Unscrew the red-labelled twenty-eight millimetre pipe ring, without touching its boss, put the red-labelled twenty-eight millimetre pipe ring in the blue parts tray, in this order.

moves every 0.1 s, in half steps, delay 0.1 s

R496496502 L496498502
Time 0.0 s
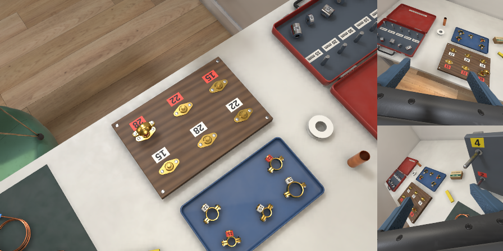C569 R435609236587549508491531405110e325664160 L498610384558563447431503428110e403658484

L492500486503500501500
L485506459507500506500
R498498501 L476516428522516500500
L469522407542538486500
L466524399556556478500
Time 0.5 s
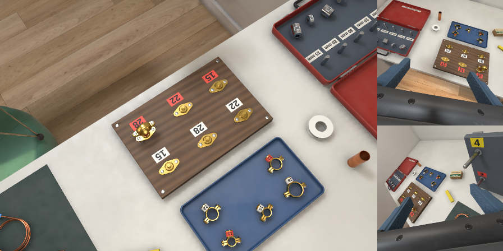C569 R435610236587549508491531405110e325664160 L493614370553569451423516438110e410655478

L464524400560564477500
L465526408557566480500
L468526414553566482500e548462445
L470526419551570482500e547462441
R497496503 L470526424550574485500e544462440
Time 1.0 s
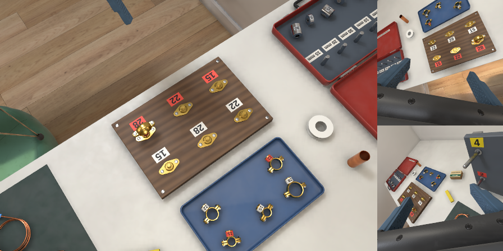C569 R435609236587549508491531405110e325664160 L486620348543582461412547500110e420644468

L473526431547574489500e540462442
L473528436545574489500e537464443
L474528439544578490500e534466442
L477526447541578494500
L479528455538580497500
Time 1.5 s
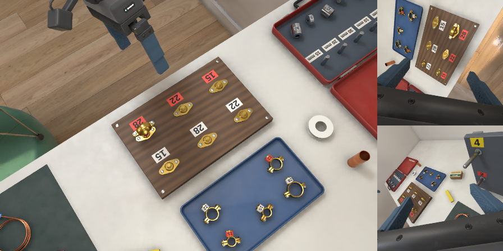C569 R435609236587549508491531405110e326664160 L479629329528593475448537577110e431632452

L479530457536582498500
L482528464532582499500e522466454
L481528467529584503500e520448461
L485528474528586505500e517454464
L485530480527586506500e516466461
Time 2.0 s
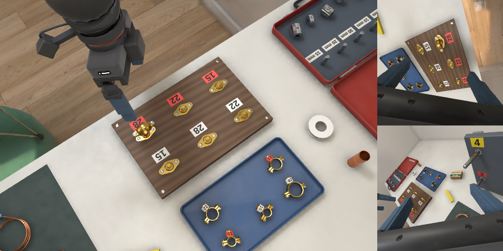C569 R435609236587549508491531405110e326663160 L475637320515598486511512599110e436623444

L487530486524588509500e514456466
L490530491520586511500e512462467
L491524495513574510500e509482470
L493522499508562508500e507474480
L497512503504540505500e504466490
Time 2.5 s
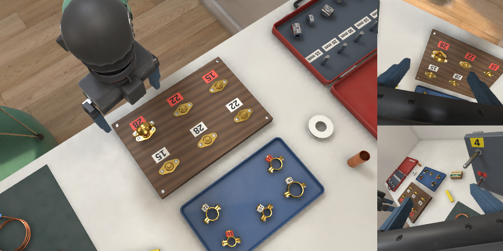C569 R435609236587549508491531405110e325663160 L472645316501600499574500567110e438614437

L499502503e502480495
hold
L498496501499500498500
L499496503
L497498503500500500489
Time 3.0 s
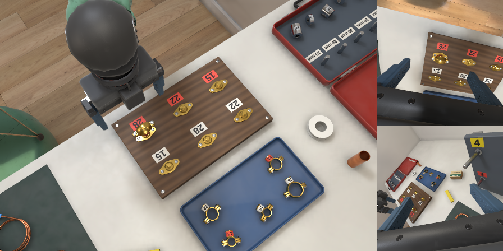C569 R435609236587549508491531405110e326663160 L473646316500600500582500557110e439608437

L502512499
L508530492500500500478
L511550491
L511560491500500500489
L508564494
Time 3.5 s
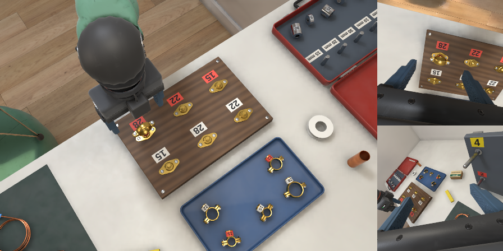C569 R435610236587549508491531405110e326663160 L475656314500600500582500557077e439613435

L505566496499498498489
L500560500
L498544501
L498524501
hold
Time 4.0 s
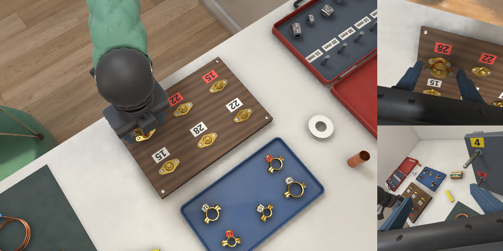C569 R435609236587549508491531405110e326663160 L476669314500600500582500558066e439620435

hold
L497496503500500500478
hold
hold
hold
L501498502
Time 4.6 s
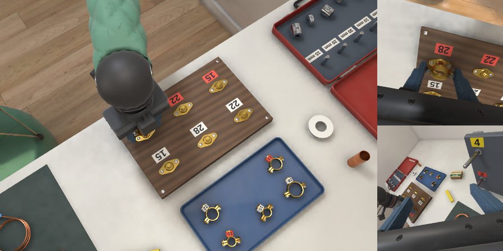C569 R435609236587549508491531405110e326663160 L475670314500600500582500558052e439620435

hold
L501498502500500500492
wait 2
L501498502500454500500
L501496502500408500500
L501496502499386498500
L501496502499384498500
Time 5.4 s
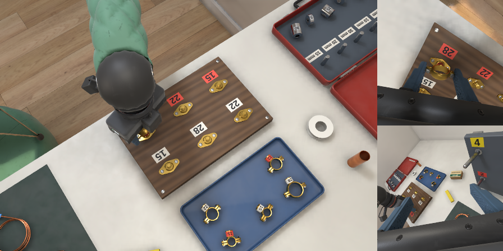C569 R435609236587549508491531405110e326663160 L475670314500600500552500585052e439621434

L501496502499382498500
L501496502499382498500
L501496502499382498500
L500496500499384498500
L500494500500382500500
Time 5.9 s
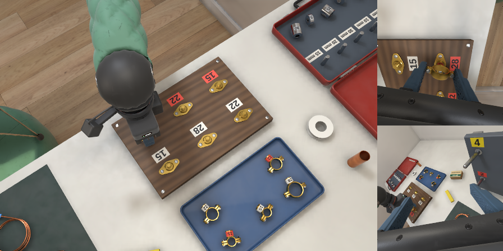C569 R435609236587549508491531405110e326663160 L475670314500600500443500582052e438625434

L500494500500382500500
L500494500499382498500
L500494500499382498500
L500494500499382498500
L500494500499382498500
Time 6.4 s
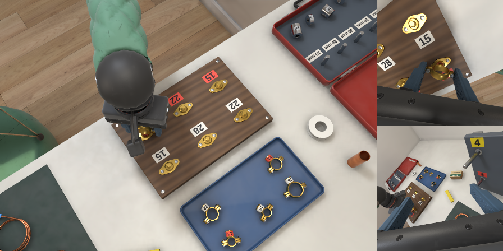C569 R435609236587549508491531405110e326663160 L475670314500600500400500503052e438628434

L500492500499384498500e498528486
L500492500499388498500
L500492500499406498500
L500492500499432498500
L501492502499462498500
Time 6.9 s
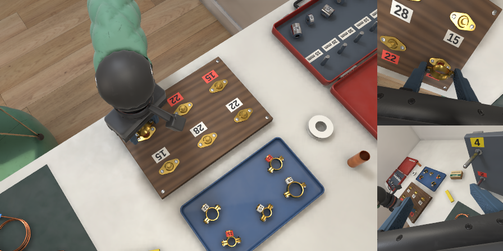C569 R435609236587549508491531405110e326663160 L475670314500600500438500422052e437633432

hold
hold
hold
L499496503500500500500
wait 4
R498496501
hold
hold
L499496503500500500511
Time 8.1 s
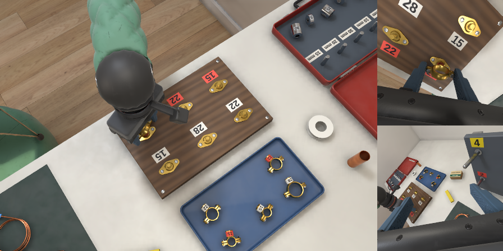C569 R435609236587549508491531405110e326663160 L475670314500600500446500416052e437634432

hold
hold
L496498502
L498498501499510498500
L500496500499550498500
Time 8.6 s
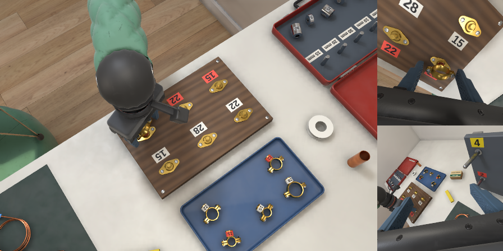C569 R435609236587549508491531405110e326663160 L475670314500600500444500417063e437634433

L500492500499592498500
L498494501500612500500
L499496503500614500500
L499498503500616500500
L499498503500614500500
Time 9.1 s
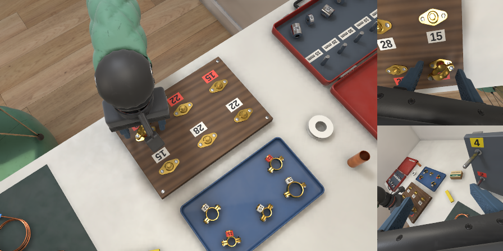C569 R435609236587549508491531405110e326663160 L476669314500600500400500497063e438628433

L498498501500614500500
L498496501500616500500
L496498502500616500500
L496498502500616500500
L499496503500614500500
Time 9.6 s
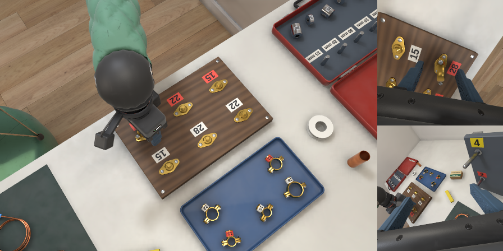C569 R435609236587549508491531405110e326663160 L476670314501600500446500584063e438624434

L499496503500616500500
L498498501500616500500
L496498502500612500500
L498498501500596500500
L499498503500572500500
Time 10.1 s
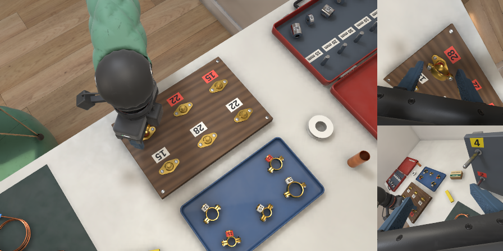C569 R435609236587549508491531405110e326663160 L476670314500600500541500591063e438621435

L498498501500542500500
hold
hold
L497496503500498500481
hold
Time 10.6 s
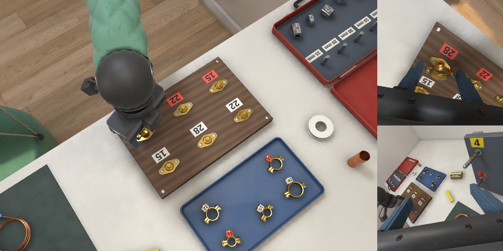C569 R435609236587549508491531405110e326663160 L476670313500600500557500582063e439621435

L499496503500500500500
hold
L499496503500490500500
L499496503500450500500
L499496503500408500500
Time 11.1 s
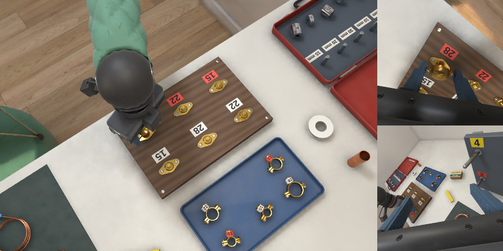C569 R435609236587549508491531405110e326663160 L475670314500600500552500586052e439621435

L499496503500386500500e501524487
L499496503500386500500
L498496501500386500500
L498496501500384500500
L498496501500386500500
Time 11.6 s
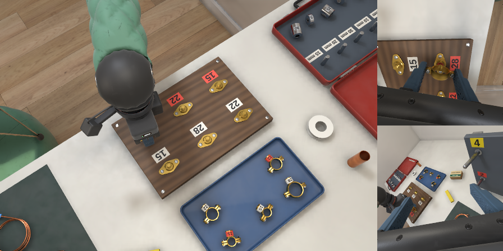C569 R435609236587549508491531405110e326663160 L475670314500600500456500590052e438624434

L499496503500382500500
L499496503500386500500
L498496501500386500500
L498496501500384500500
L498496501500384500500
